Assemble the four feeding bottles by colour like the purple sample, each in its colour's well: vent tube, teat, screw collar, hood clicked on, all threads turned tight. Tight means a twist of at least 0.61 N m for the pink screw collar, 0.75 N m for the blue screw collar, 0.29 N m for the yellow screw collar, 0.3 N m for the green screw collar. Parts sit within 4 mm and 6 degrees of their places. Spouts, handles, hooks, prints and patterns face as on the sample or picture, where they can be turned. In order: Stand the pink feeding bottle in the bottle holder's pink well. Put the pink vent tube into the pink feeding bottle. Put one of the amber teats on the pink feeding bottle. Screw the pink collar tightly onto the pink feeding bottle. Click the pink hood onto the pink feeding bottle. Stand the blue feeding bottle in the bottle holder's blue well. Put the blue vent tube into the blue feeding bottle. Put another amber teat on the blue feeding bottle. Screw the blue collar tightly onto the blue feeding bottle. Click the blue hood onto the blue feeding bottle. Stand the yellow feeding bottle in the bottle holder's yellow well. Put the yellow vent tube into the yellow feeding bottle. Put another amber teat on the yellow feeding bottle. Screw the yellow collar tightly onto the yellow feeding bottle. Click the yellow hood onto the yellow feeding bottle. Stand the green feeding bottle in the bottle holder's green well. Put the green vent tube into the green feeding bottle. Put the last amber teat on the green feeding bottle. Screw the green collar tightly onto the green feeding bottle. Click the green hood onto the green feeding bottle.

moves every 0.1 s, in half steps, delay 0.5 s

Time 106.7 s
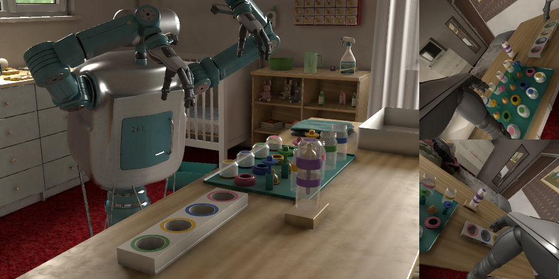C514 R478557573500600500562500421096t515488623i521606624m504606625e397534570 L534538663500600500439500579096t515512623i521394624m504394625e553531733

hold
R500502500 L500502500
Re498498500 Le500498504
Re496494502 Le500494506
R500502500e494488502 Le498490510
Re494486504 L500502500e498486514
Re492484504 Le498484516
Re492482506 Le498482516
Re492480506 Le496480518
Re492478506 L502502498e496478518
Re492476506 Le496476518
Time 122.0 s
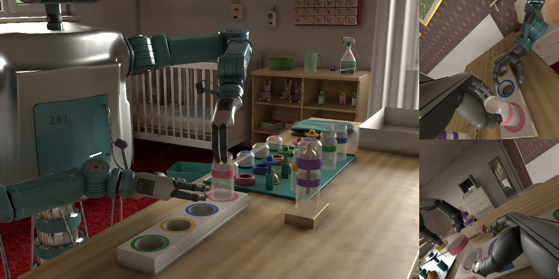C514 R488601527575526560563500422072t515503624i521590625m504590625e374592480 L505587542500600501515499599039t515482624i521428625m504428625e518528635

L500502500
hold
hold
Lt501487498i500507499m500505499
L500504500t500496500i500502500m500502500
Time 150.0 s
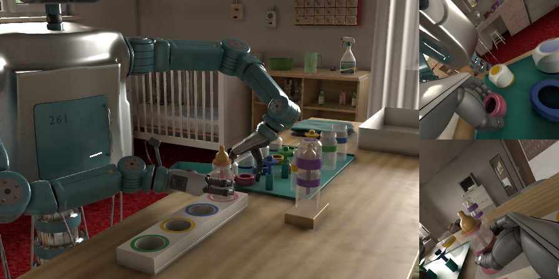C514 R505604541576526560562501422048t515515624i522578625m504579625e392594495 L523617588500600500600500498051t515487624i522421625m504421625e517537637

L481430454500464500500
L481434452500462502500
L483440452500462502500
L483444452500462500500
L481446452500464500500
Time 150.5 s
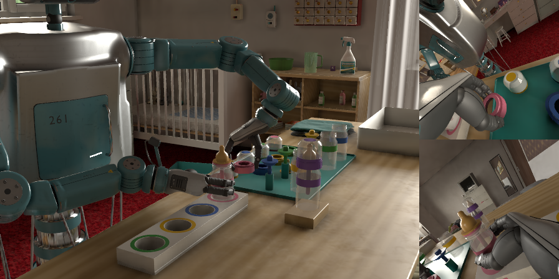C514 R505604541576526560562501422048t515515624i522578625m504579625e392594495 L522604583500600500600500508051t515488624i522422625m504422626e516535640

L481448454498464500500
L481450454498464500500e502484500
L481452454500462502500
L481454452500462502500
L483460452500464500500
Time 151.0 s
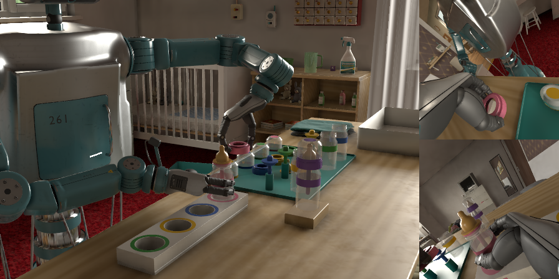C514 R505604541576526560562501422048t515515624i522578625m504579625e392594495 L517587570500600501591499541051t515488624i522422625m504422626e515532642

L483466452498464500500t503469493i499520496
L481474454498462500500
L481486454500462500500
L483500454500466500500
L485532462500476500500
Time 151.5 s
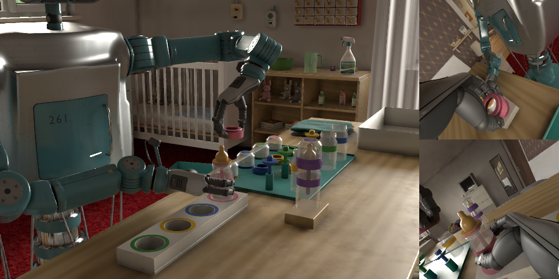C514 R505604541576526560562501422048t515515624i522578625m505579625e392594495 L512574558500600501573500569051t515488624i522422625m504422626e516529640

L489560474500486500500
L494564486498494500500
L498554496
L500540500e500504502
L500526500
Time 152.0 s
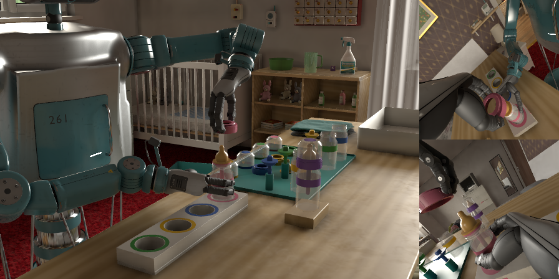C514 R505604541576526560562501422048t515515624i522578625m505579625e392594495 L507569545500600501546499589051t516488624i521422625m504422626e518526636

L500512500
hold
hold
hold
hold
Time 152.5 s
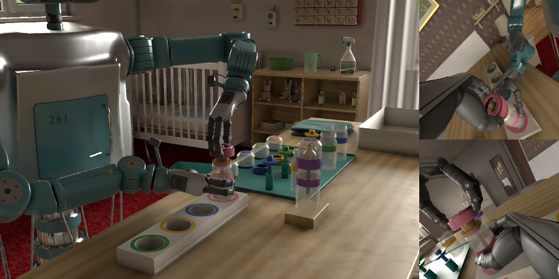C514 R505604541576526560562501422048t515515624i522578625m505579625e392594495 L505583541500600500541500591051t516488624i521422625m504422626e519529633

hold
L500502502
L498504502
L498506500
L500508500
L500510500
L500510500
L500510500
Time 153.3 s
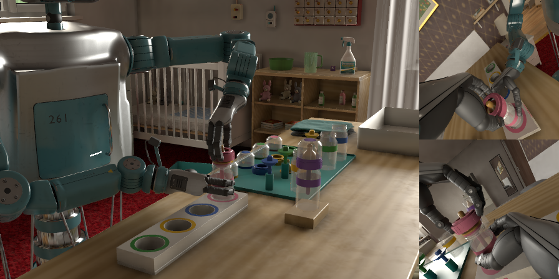C514 R505604541576526560562501422048t515515624i522578625m505579625e392594495 L505585542501600500541500591051t516488624i521422625m504422626e519529633

L500510498
L500510498
L500508500
Rt505546483i498469491m500482496 L500506500
hold
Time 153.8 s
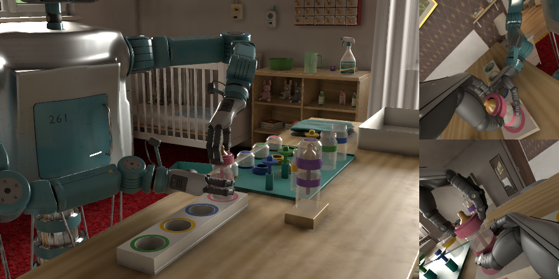C514 R505604541576526560562501422048t515515624i522578625m505579625e392594495 L505587542500600500541500591051t516488624i521422625m504422626e519530633

hold
hold
L500502500500518502500t503465492i499523495m501513496
L500504500502542502500t503464491
L500504500502568500500
L500504502500588500500i499524495e520500434
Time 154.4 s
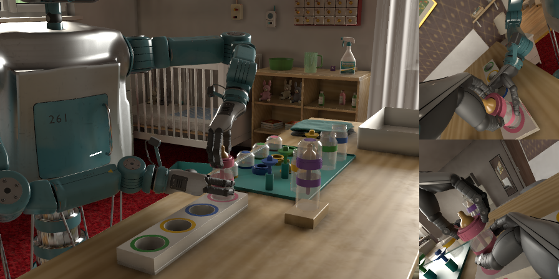C514 R505604541576526560562500422048t515516624i521578625m504579625e392594495 L505589541501600500541500591051t516488624i521422625m504422626e519530633

L500504502500596500500
L500504500500598500500
L498504500500600500500
L500504500502600500500e506498408
L500504500502598500500
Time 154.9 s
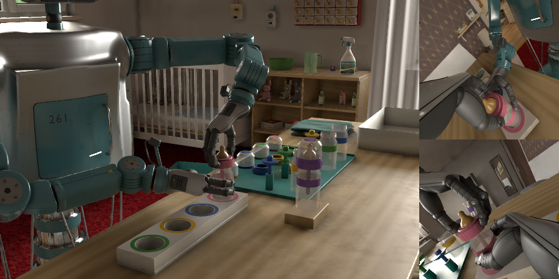C514 R505604541576526560562500422048t515515624i521578625m504579625e392594495 L505589541500600500570499572050t517488624i521422625m504422625e521531628

L500502500500598500500t500464491
L500504500500600500500e492496422
L500504500502600500500
L500502498502598500500e487490438
L500504498500594500500e485470444
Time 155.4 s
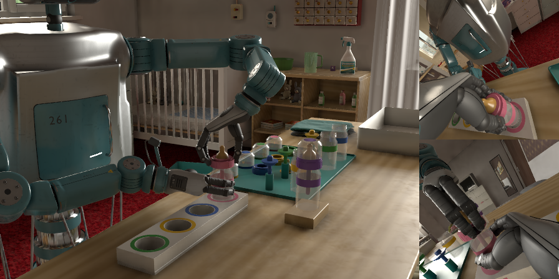C514 R505604541576526560562500422048t515516624i521578625m504579625e392594495 L505589542500600500600500491050t517488624i521422625m504423625e525531607

L500504498500580500500e485458456
L500502500500558500500
L500502500500532500500
hold
hold
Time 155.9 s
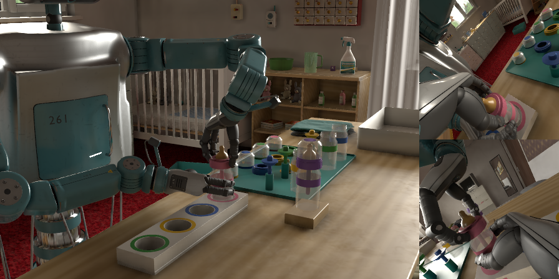C514 R505604541576526560562500422048t515515624i521578625m504579625e392594495 L505589542500600500556500417050t517488624i521422625m504423625e523530588

L498504498t499472495i499518497m501509498
Lt499490499i500506499m500503499
Lt500501500i500499500m500499500
L500506500t500501500i500499500m500499500
Lt500502500i500499500m500498500
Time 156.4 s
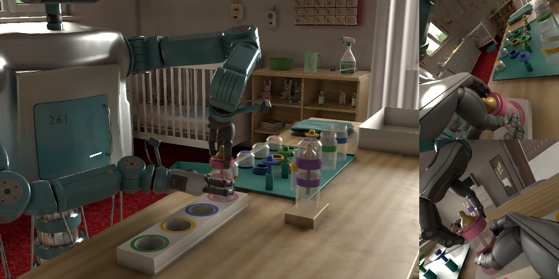C514 R505604541576526560562500422048t515515624i521578625m504579625e392594495 L506589542500600500524500403050t517488624i521422625m504423625e521524582

L500504500500498500500t500502500i500498500m500498500
L500500498500480500500t499505500i500495500m500494500e500494502
L498498498500458500500t499507500i500491500m500492500
L500498500500430500500t499504500i500493500
L500500502500408500500t499501500i500497500e513508546
L500500502500400500500t499499500
L500498500500398500500
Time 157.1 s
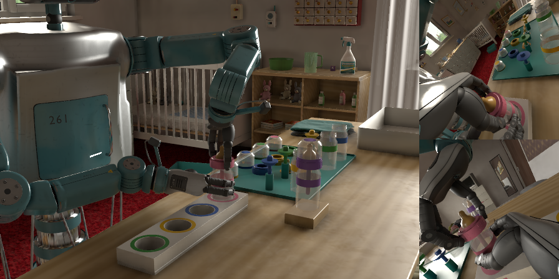C514 R505604541576526560562500422048t515516624i521578625m504579625e392594495 L506590542500600500525500403056t517491624i521419625m504420625e521524582

L498500500500398500500e510502576
L498500500498398500500
L498498500498398500500
R500500500 L500498500500398500500e496500592
L500500498500398500500
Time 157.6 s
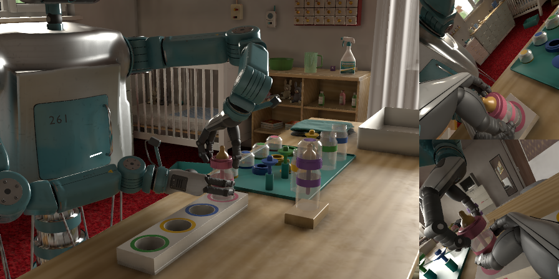C514 R505604541576526560562500422048t515515624i521578625m504579625e392594495 L505590542500600500579500439069t516496625i521412625m504412625e523525591

L500500498500398500500e484494588
L500500500498402500500
L500498500498406500500
L498500498500412502500
L498500498500418502500
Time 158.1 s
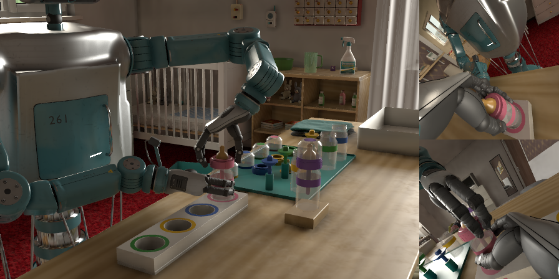C514 R505604541576526560562500422048t515515624i521578625m504579625e392594495 L505589541501600500596499528068t515495625i521412625m504412625e524526613

L500500498500424500500
L500500498498434500500
Rt503546483 L502500498498448500500
L502500500500472500500
L502500500500490500500
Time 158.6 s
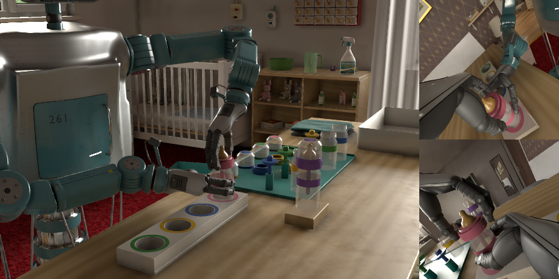C514 R505604541576526560562500422048t515515624i521578625m504579625e392594495 L505589541501600501540499592068t515495625i521412625m504412625e520526632

hold
L500500500
Lt500496500i500504500m500504500
Lt500495500i500505500m500505500
Li500505500m500505500
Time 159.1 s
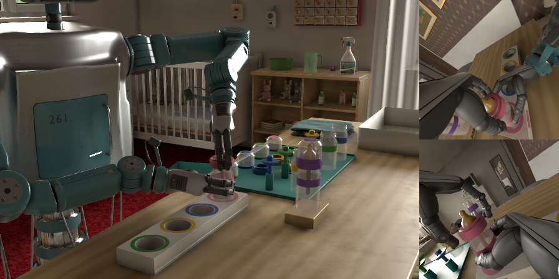C514 R505604541576526560562500422048t515515624i521578625m504579625e392594495 L505589541500600500490500599068t515495625i521412625m504412625e519527635

Lt500496500i500505500m500505500
Lt500496500i500505500m500505500
Lt499496500i500505500m500505500
Lt499501500i500505500m500500501
Lt500492499i500505499m500502499
Lt501478497i499512498m500507498
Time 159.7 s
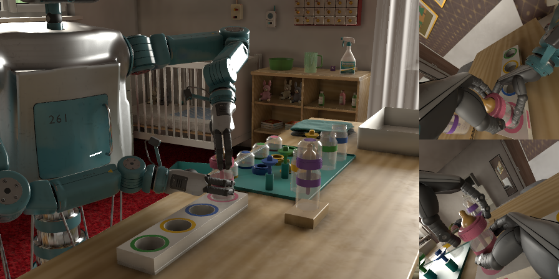C514 R505604541576526560562500422048t515515624i521578625m504579625e392594495 L505589541500600500489500599060t516491625i521416625m504416625e518527635

Lt503465492i499520496m500511497
L500500500500506500500t503465492i499521496m500511498
L500500500500526500500t503465491i499524495m501514497
L500500500500546500500
L500500502502564500500
L500500502500574500500t501465491
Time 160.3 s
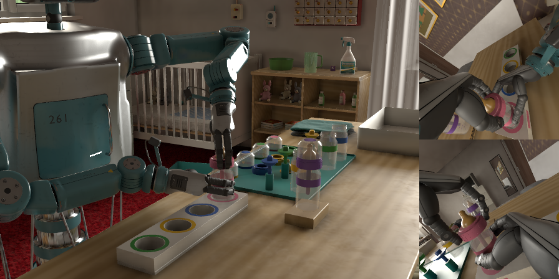C514 R505604541576526560562500422048t515515624i521578625m504579625e392594495 L505589541500600500489500599051t515487624i521421625m504420625e519527635

L500500500500584500500e513518470
L500500502500596500500
L500500502500602502500
L500500502500604502500
L498500502500604500500
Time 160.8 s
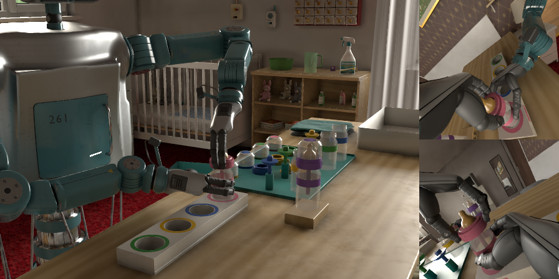C514 R505604541576526560562500422048t515515624i521578625m504579625e392594495 L505589541500600501526499597050t517486624i521422625m504421625e519526634

L500500500500604500500e510496410
L500500500500604500500
L500500502500604500500
L502500502500604498500e494488416
L502500500500604498500
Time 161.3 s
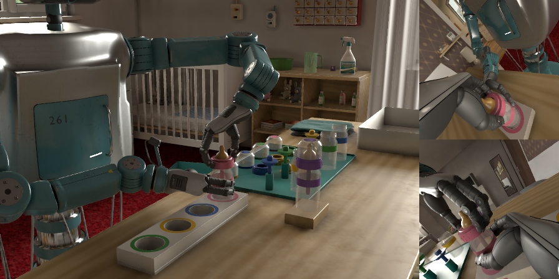C514 R505604541576526560562500421048t515515624i521578625m504579625e392594495 L505590542500600501591500542050t516487624i521422625m504421625e523530620

L502500500500604498500e488484430
L502500500500602500500
L504500500500590498500e489484458
L502500500500570498500e489474468
L502500500500544498500
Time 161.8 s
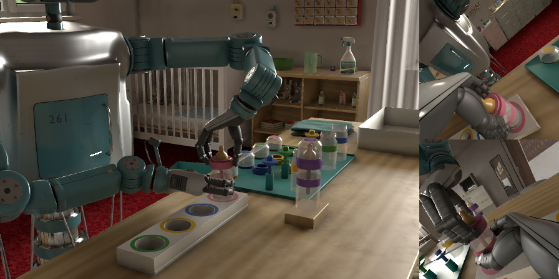C514 R505603541576526560562500422048t515515624i521578625m504579625e391594495 L505590542500600500587500451050t516487624i521422625m504421625e524529597

L502500500500520498500
hold
Lt499464491
Lt499466491i499522495m500512497
Lt499483498i500511499m500506499
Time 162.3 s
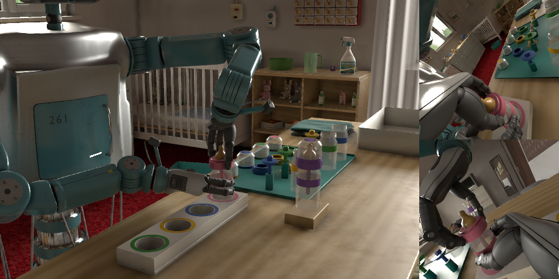C514 R505603541576526560562500422048t514515624i521577625m504579625e392594495 L506590542499600501528501404050t517487624i521422625m504422625e521525583

L500500500t501500500i500499500m501500500
L500502500t501501500m500499500
Lt501501500i500498500m500498500
Lt500501500i500498500m500498500
Lt500502500i500497500m500497500
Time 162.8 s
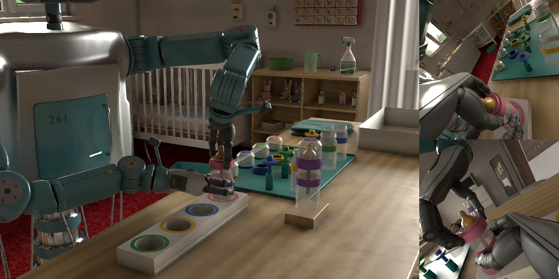C514 R505603541576526560562500422048t514515624i521577625m504579625e392594495 L506590542500600501524501403050t516487624i521422625m504421625e520524582

L500500500500488500500t499508500i500492500m500492500
L498498502500466500500t499507500
L498498502498440500500t499504500m500495500e507500524
L500498502498416500500t499500500
L500498500500402500500
L498500500500398500500t499499500e513506562
L498500500500398500500
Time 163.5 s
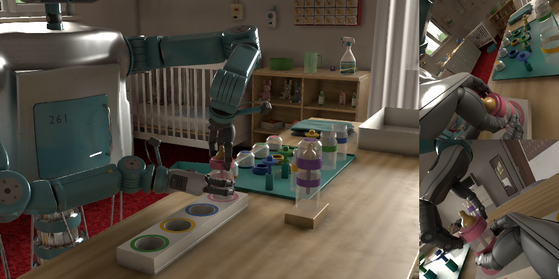C514 R505604541576526560562501422048t514515624i521578625m504579625e392594495 L506590542500600501527501404060t517492625i521417625m504416625e521524582

L498500500500398500500t500499500e508502580
L498500500500398502500
L498500500498398500500e498502590
L498500500498398500500
L498500498500398500500e486500586
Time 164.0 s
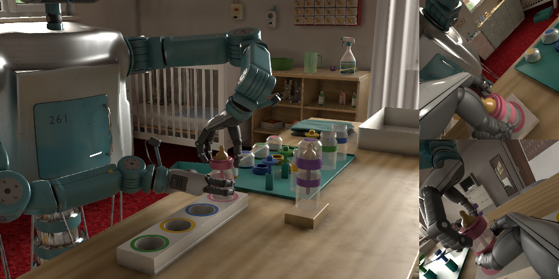C514 R505604541576526560562501422048t514515624i521578625m504579625e392594495 L505590542501600500585500448069t515496625i521412625m504412625e523526593

L500500498500400502500
L500500498498404500500e480494568
L500500498498410500500
L500498496500416500500
L500500498500422502500
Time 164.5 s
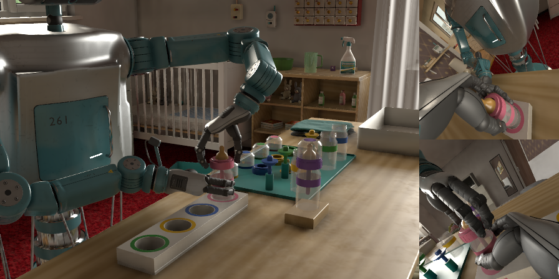C514 R505604541576526560562500422048t514515624i521578625m504579625e392595495 L505590542501600500592499539068t515495625i521412625m504412625e524526616

L500500498500430502500
L502500498498442500500
L502500498498462500500
L502500500500482500500
L502500500
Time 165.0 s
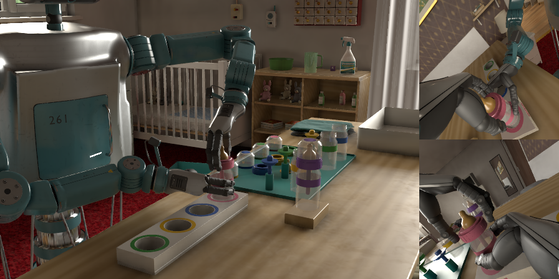C514 R505604541576526560562500422048t514515624i521578625m504579625e392594495 L505590541501600501532499595068t515495625i521412625m504412625e519526633

hold
Li500501500m500501500
Lt500496500i500505500m500505500
hold
Lt500496500i500505500m500505500
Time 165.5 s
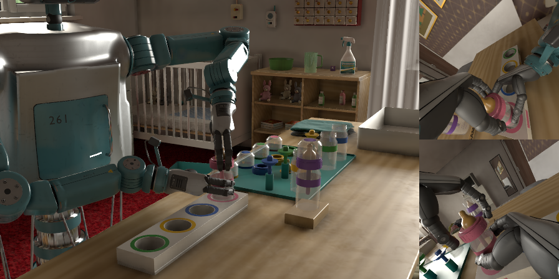C514 R505604541576526560562501422048t514515624i521578625m504579625e392594495 L505590541500600500489500599068t515495625i521412625m504412625e518527635

Lt500496500i500505500m500505500
Lt500496500i500505500m500505500
Lt500496500i500505500m500505500
Lt500501500i499500500m500505500
Lt500491499i499505499m500503499
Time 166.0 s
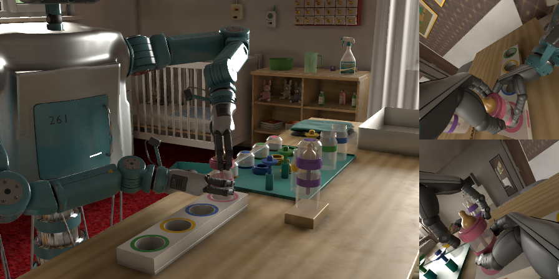C514 R505604541576526560562501422048t514515624i521578625m504579625e392594495 L505590541500600501489499599061t515492625i521416625m504416625e519527634

Lt501477497i499514498m500506498
Lt502465493i500522496m500510497
L500500500500516500500t502466492m501511497
L500500502500536500500t502464491i499524495m501514497
L500500502500556500500
L500500502500570500500
L500500500500578500500e511506472
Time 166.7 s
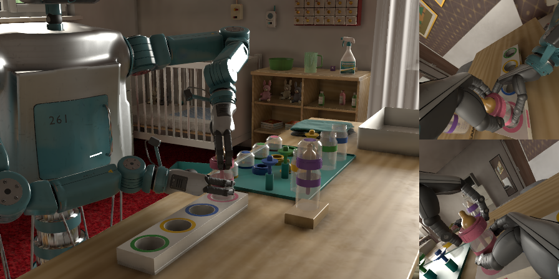C514 R505604541576526560562500422048t514515624i521578625m504579625e392594495 L505590541500600501489499599052t515488624i521421625m504421625e519527634

L502500500500588500500
L500500502500596500500
L500500502500602500500
L500500500500604500500
L502500500500604500500
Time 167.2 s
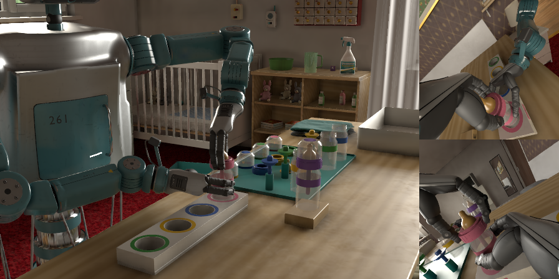C514 R505604541576526560562500422048t514515624i521578625m504579625e392594495 L505590542500600501532499595050t516487625i521422625m504421625e519526634

L502500500500602500500
L502500500500602500500e502496408
L502500500500604500500
L502500500500604500500e492488414
L502500500500604500500
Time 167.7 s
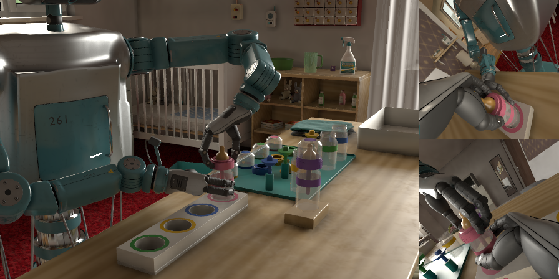C514 R505604541576526560562500421048t515515624i521578625m504579625e392594495 L505590542500600500594500535050t516487625i521422625m504421625e524528618

L502500498500604498500e486486434
L502500500500600498500
L502500500500582498500
L502500500500560498500t500465491e493490476
L502500500500532500500
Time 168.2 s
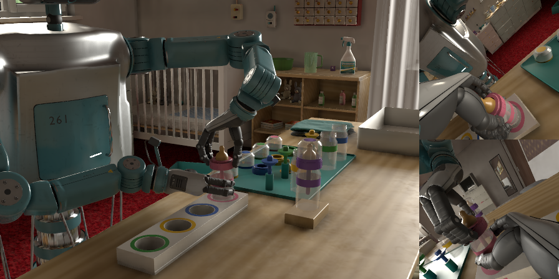C514 R505604541576526560562501422048t515515624i521578625m504579625e392594495 L506590542499600500583501445050t516487625i521422625m504421626e524528595

L500500500500512500500
hold
hold
Lt500482497i500512498m500507498
L500502500t501500500i500501500m500501500
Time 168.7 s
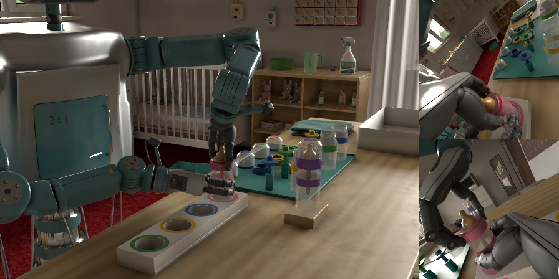C514 R505604541576526560562501422048t515515624i521578625m504579625e392594495 L506590542500600500526500403050t516487625i521422625m504421626e521526583

Lt500501500i500499500m500499500
Lt500501500i500498500m500498500
Lt500501500i500498500m500497500
L500500498500496500500t500502500i500497500m500497500
L500500500500478500500t500507500i500491500m500492500
L500498500500456500500
L500498502500430500500t500504500i500495500
L498500502500410500500t499500500e511504544
L498500502500400500500t500499500
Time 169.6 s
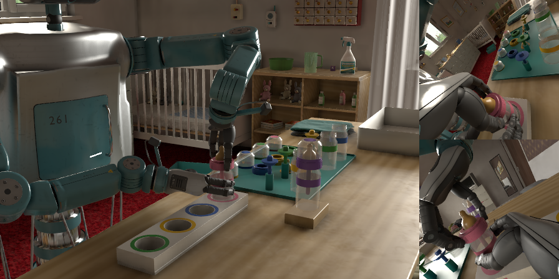C514 R505604541576526560562501422048t515515624i521578625m504579625e392594495 L506590542500600500524500403056t515490624i521419625m504419626e521525582

L498500500500398500500
L498500500500398500500e510504576
Rt505546482 L500500500500398500500
L498500500498398500500e500496592
L498500500498398500500
